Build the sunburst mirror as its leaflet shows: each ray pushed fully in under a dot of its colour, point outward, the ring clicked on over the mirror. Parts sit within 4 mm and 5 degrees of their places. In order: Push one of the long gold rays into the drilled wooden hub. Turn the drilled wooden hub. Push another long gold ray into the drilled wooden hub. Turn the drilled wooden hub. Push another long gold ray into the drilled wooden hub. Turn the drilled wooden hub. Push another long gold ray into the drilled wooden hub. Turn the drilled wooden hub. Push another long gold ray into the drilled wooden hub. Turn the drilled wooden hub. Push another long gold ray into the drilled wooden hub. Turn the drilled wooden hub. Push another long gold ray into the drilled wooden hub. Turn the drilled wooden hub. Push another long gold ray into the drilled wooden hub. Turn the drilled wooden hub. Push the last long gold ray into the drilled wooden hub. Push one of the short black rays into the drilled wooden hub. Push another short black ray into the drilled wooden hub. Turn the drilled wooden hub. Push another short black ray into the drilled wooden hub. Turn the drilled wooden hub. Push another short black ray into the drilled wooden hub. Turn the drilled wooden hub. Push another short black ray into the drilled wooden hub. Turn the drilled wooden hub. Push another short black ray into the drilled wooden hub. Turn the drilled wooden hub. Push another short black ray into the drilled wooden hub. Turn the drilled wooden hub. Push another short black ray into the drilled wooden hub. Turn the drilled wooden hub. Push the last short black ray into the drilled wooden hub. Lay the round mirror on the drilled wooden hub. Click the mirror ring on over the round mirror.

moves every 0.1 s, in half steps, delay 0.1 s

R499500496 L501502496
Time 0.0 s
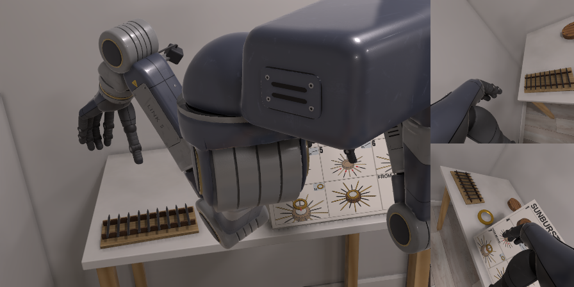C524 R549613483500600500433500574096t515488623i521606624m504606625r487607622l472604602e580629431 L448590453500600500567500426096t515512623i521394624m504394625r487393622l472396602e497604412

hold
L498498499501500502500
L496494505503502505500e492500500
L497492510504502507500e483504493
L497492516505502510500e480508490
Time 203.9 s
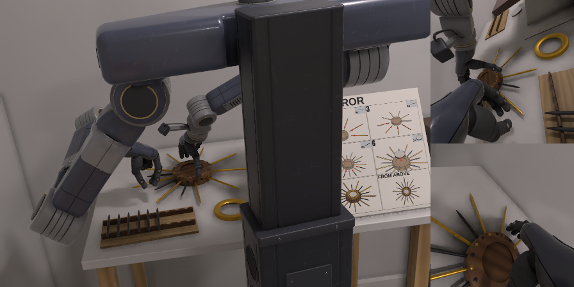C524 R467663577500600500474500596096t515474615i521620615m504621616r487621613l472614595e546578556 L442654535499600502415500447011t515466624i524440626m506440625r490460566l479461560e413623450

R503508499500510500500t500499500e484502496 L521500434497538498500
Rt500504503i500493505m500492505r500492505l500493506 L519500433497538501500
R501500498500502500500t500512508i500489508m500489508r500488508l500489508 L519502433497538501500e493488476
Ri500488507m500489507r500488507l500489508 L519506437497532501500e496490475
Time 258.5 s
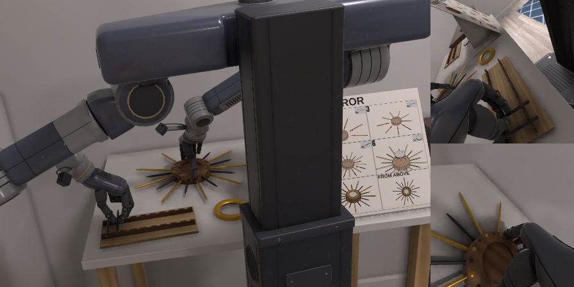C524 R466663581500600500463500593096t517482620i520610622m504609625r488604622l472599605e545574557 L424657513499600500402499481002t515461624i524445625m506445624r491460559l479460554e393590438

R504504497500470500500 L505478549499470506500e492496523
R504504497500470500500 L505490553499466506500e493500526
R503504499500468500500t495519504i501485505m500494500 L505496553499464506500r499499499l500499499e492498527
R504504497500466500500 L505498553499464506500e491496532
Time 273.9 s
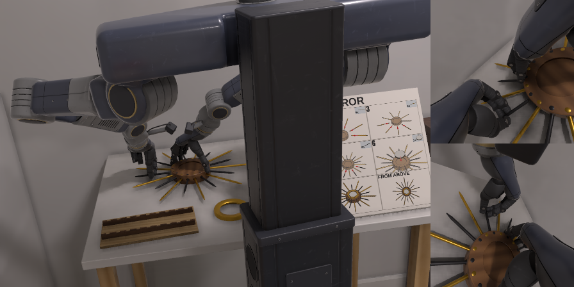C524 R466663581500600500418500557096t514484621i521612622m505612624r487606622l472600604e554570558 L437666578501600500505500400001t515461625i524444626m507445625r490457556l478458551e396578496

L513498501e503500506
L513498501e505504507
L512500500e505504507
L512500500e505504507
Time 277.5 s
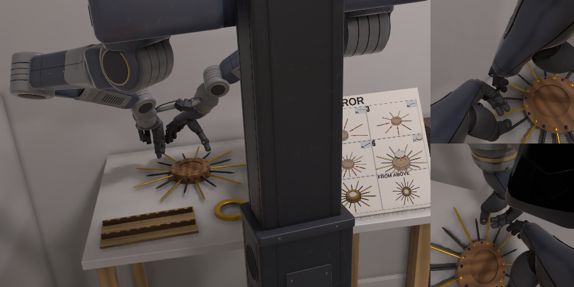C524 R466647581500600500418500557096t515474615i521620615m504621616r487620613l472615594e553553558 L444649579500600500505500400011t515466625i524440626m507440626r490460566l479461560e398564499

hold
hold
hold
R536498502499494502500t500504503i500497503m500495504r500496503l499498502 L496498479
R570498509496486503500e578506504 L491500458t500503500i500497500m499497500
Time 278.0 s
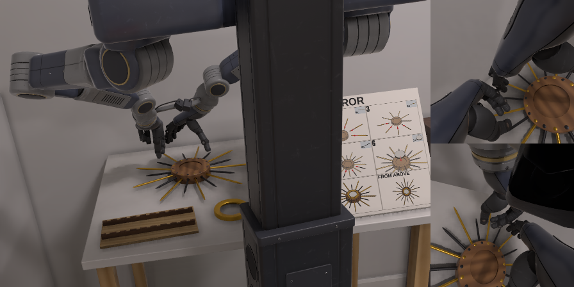C524 R467647581500600500417500556096t515474615i521620615m504621616r487620613l472615594e556552559 L444649578500600500504500400011t515466625i524440626m507440626r490460566l479461560e397564497

R591498514496480503500t500504503i500496503r500496503 L496502445500502500500t500512500i500488500m499489500
R596500512496478503500i500499500m500499499 L507500438500504500500t500520500i500480500m500481500
R602500514496476503500t500498499i500499501m500499501e615548479 L517498432500504500500t500525500i500475500m500475500e485506464
R607500509495474502500t500501500i500499501e626576463 L530498430499506502500t500527500i500474500m500473500
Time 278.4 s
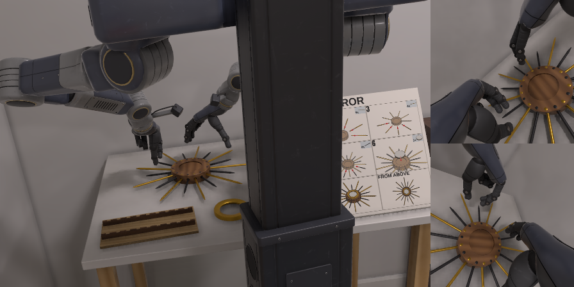C524 R486647584499600497410500543096t515478618i521616618m504616619r487616616l471613596e579557557 L444649566501600501503501400039t515480625i524426626m506426626r490460566l479461560e392565488

R611500507495472502500t500503501i500498501m500499501e611574452 L540498433499506502500t501526499i500477500m500473500
R611500502494472503500t499500500e590558449 L548498435498506499500t501520498i500484499m500481499
R611500498495472502500t500499500e577544449 L553498438498506499500i500490498
R610500495496472500500t500499500e559532455 L557500443500506500500t500504499
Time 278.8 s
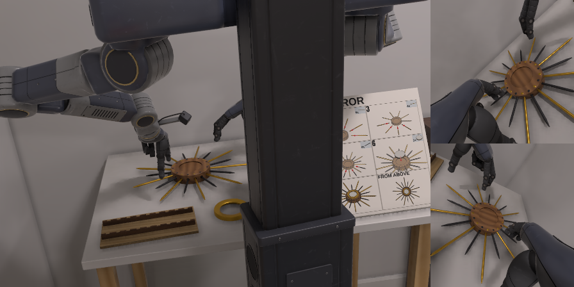C524 R510647585497600492403499525096t515479618i521614619m504615620r487616616l471613596e601570546 L453649552500600500498500400096t515510624i524398626m506396626r490460566l479461560e391570482

R611502491494472499500e547524460 L561500447500506500500m500499500
R610502488494472499500e541514463 L562500450500506500500
R610502488494472499500e533506470 L565502454499506502500
R611504486494472499500e527500476 L568502456497506501500
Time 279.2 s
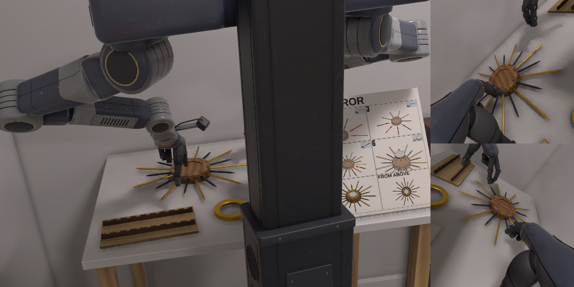C524 R534647583499599488400499504096t515479618i521614619m504615620r487616616l471613596e612573537 L466649541500600501494501400096t515512623i524399626m506394625r490460566l479461560e395578484

R609504485494472499500e522496480 L569502458498506499500
R610506483493472496500e515496485 L571502459500506500500
R609510481493472496500e511498488 L568504460500508500500
R607514477493472496500e508496493 L565508461500506500500
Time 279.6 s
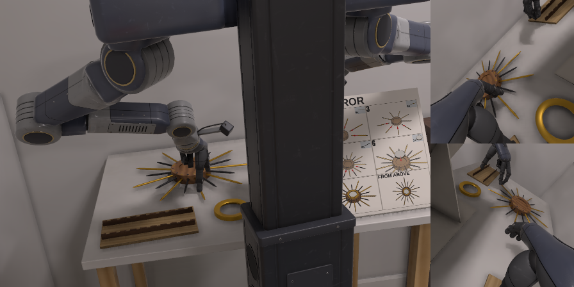C524 R561649579502599483402499481096t515479618i521614619m504615620r487616616l471613596e616573532 L483650531500600500488500401096t515512623i524399626m506394625r490460566l479461560e403588490

R600518473496480495500 L558512466500504500500
R590520470497490496500 L550516473500504500500
R571520471 L537518479500504500500
R552516476 L525518484
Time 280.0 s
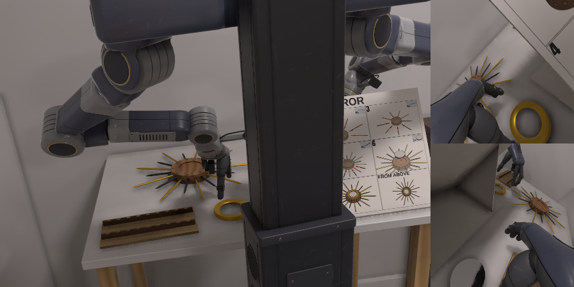C524 R580653573504598481404499472096t515479618i521614619m504615620r487616616l471613596e621574526 L494653525500600500485500401096t515512623i524399626m506394625r490460566l479461560e411597494

R528510486 L514512492
R510502494
hold
R498498499
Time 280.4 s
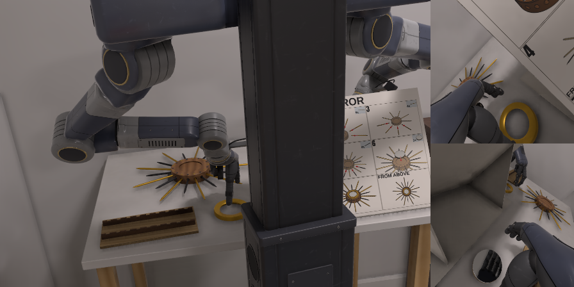C524 R585655572505598481404499472096t515479618i521614619m504615620r487616616l471613596e622575525 L496655524500600500485500401096t515512623i524399626m506394625r490460566l479461560e413598494

hold
hold
L497500496
R495498497e499494502 L496500495
Re499494502
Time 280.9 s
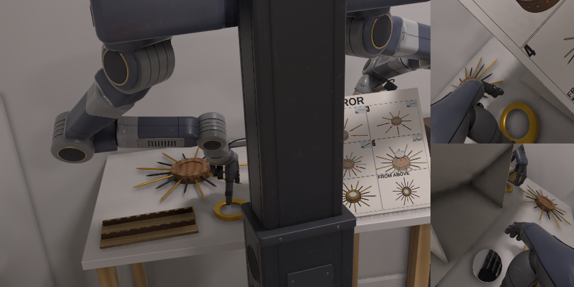C524 R584655572505598481404500472096t515479618i521614619m504615620r487616616l471613596e622574525 L496655524500600500485500401096t515512623i524399626m506394625r490460566l479461560e413598494

hold
hold
Re499492506
Re498476515
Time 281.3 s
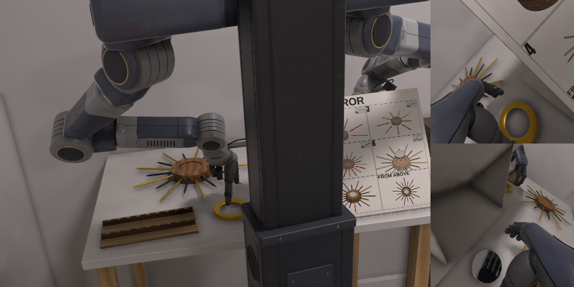C524 R584655571505598481404500472096t515479618i521614619m504615620r487616616l471613596e622573525 L496655524500600500485500401096t515512623i524399626m506394625r490460566l479461560e413598494

Re497462521
Re495460520
Re493462521
Re490462522
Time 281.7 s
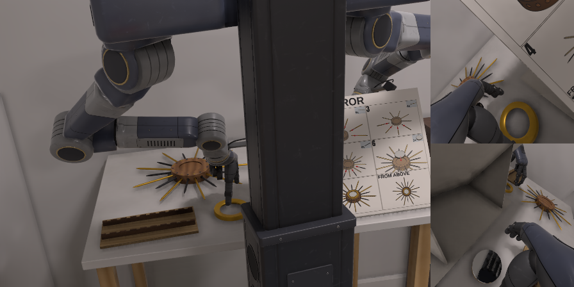C524 R584655572505598481404500472096t515479618i521614619m504615620r487616616l471613596e621565530 L496655524500600500485500401096t515512623i524399626m506394625r490460566l479461560e413598494

Re490470517
hold
hold
hold
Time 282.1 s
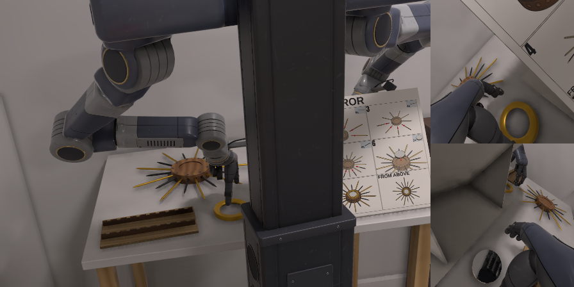C524 R584655572505598481404500472096t515479618i521614619m504615620r487616616l471613596e620561532 L496655524500600500485500401096t515512623i524399626m506394625r490460566l479461560e413598494

Rt500501500i500500501
Rt500503501i501498502m500499501r500489503l501497502
Rt500507504i502495504m501496503r500460501l502475511
Rt500507504i503492504m502493504r502432477l505441502
Rt500508504i502492504m502492504r502437453l507431473
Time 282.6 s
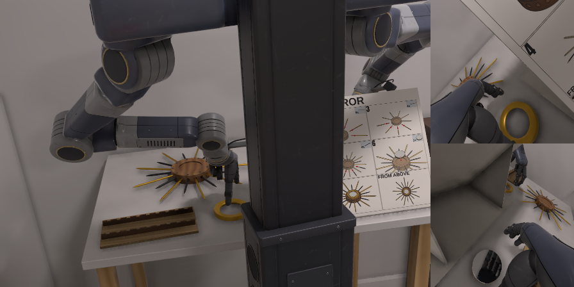C524 R584655572505598481404500472096t515485622i523609623m506610623r485559608l472570606e620561532 L496655524500600500485500401096t515512623i524399626m506394625r490460566l479461560e413598494

Rt500505502i501495502r505465451l506453454
Rt500502501r503491474
Rr500499490l501500485
Rr500500496l500500495
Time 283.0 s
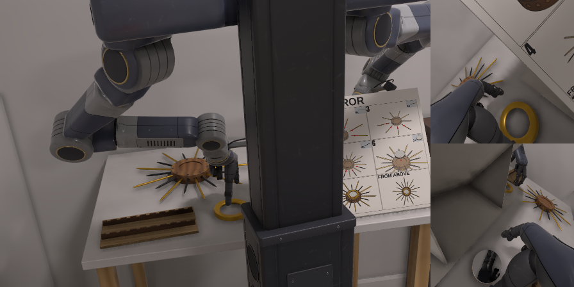C524 R584655572505598481404500472096t515488623i524603625m506606625r491540569l479539562e620561532 L496655524500600500485500401096t515512623i524399626m506394625r490460566l479461560e413598494

Ri501500500m500499500
R500506496t500509501i500496500m500495500 L497506498
R500516491t500510501i500496500e502524492 L497518498
R500526488t500508501i500498500m500495500e502536488 L497526498
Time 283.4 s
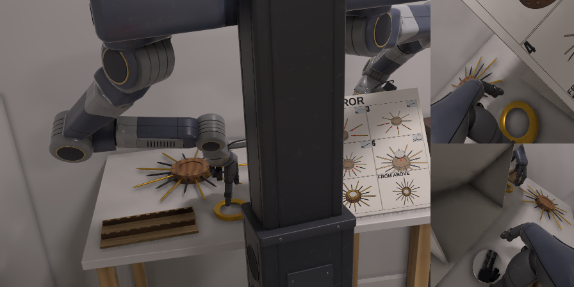C524 R584656571505598481404500472090t515495624i523597627m506602625r490540566l478539560e620563531 L495657524500600500485500401096t515512623i524399626m506394625r490460566l479461560e413598493

R501530489503500499500i500502498m500495500e503540483 L497530498
R502528492i500504498m500495500 L497530498
R501526494t500501500i500507498m500499500 L497528496
R497524496t500506501i500506499m500499501r500500499l501500499 L499522497
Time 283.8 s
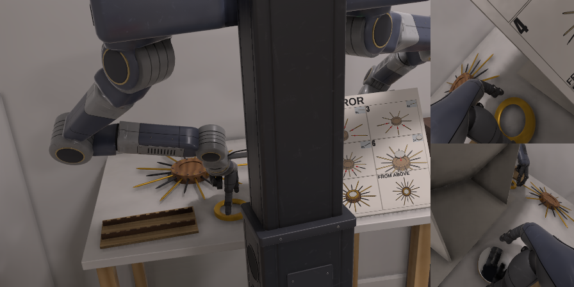C524 R585664569505598482404500472084t515498624i523596627m506598625r490540566l478539560e620570529 L495664524500600500485500401096t515512623i524399626m506394625r490460566l479461560e413599492

R497520498t500501500i501505498m500499500r499500500l501500500 L498518499
R498516499t500499500i501502499r499500500 L499516497
R499512497i500498499r500500501 L499512497
R501506498t500499500 L499506497
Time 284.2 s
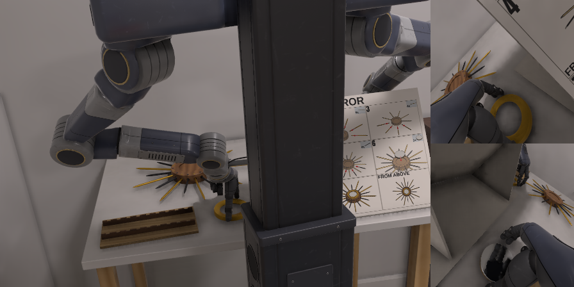C524 R584667569505598482404500472084t515498625i524599626m506596625r490540566l479539560e619573529 L495667524500600500485500401096t515512623i524399626m506394625r490460566l479461560e414600492

Rt500505500i500499500m500497500r500500499l500500499
Rt500511501i500497501m500494500r500500497l500500497
Rt500499500i500499500m500499501r500500499l500501500 Li500498499m500501500
Rt500502500i500496500m500495501r500500501l500500501 Lt500496501i500502500m500505500
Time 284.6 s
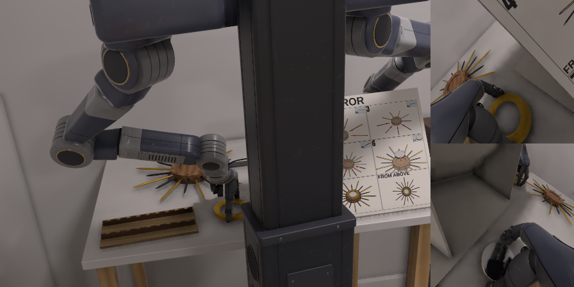C524 R585667570505598482404500472076t515503625i524596626m507593625r490540565l479539559e618574529 L495667524500600500485500401096t515511623i524399626m506395625r490460566l479461560e414600492

Rt500500499m500495500 Li500502500
Rt500501499i500497500 Lt500496501i500500499m500505500
Rt500502500i500497500m500495500 Li500493498m500505500
Rt500504500i500497500m500495500 Li500493498m500505500
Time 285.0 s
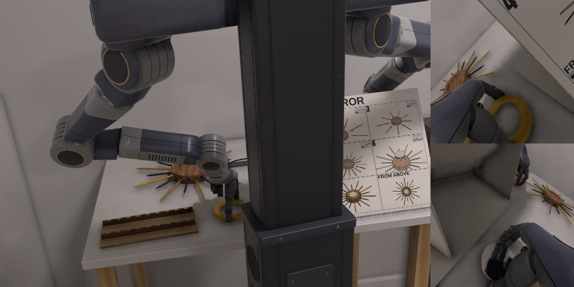C524 R584667570505598482404500472071t515505625i524592626m507590625r490540566l478539560e618574529 L495667524500600500485500401092t515508624i523400626m506401625r490460566l479461560e414600492

Ri500497500 Lm500505500
Ri500497500m500495500 Lm500501500
Rt500498500i500497500m499500500 Lt500492502i500502501m500503501r500500499l500500499
Ri500497500 Lt500486502i500505501m500505500r500500497l500500497
Ri500497500 Lt500483503i500506502m500508500l501500497
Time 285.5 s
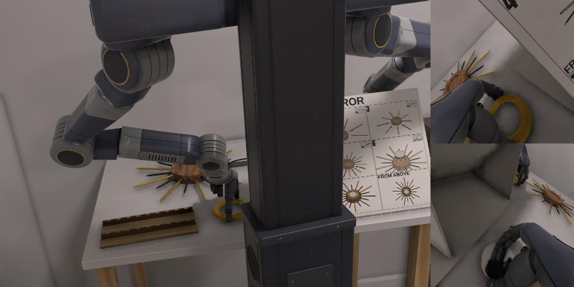C524 R585667569505598482404500472068t515506625i523589626m507588625r490540566l478539560e618574529 L495667524500600500485500401091t515507625i523398626m506402625r490460566l479461559e414600492

Ri500496500 Lt499486502m500509500r500500497
Li500504501m500511500r500500497l501499497
Ri500501500
Rt500506500i500499500m500497500r500500499l501500499 Lr500500497
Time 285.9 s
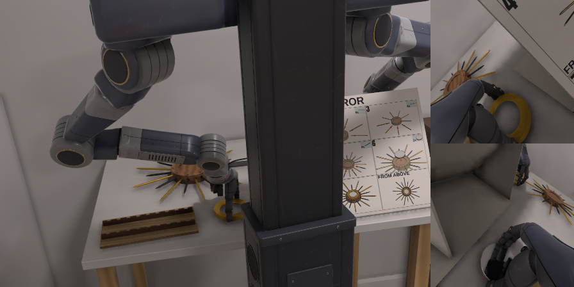C524 R585667569505598482404500472068t515504625i524586626m506588625r490540566l478539560e618574529 L495667524500600500485500401088t515504625i524401626m506402625r490460561l479460555e414600492

Rt501512500i500496500m500494500r500500497l501500497 Lr500500497l500500498
R498496499t501515500i500493500m500492500
R497488501r500500497 Lr500499497l500500498
R490468506t500514499i499491499m500492499r500500497l501501497
